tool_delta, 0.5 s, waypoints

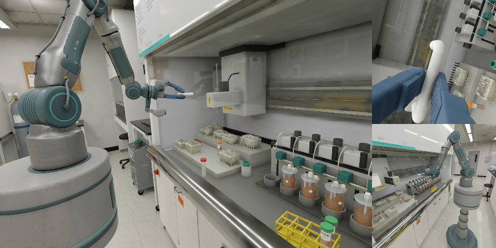R -21 60 1026, 93 19 30, -17 98 -9, 13. Camera 571, -1 20 98, 100 7 0

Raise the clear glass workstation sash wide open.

R501389478502499501487
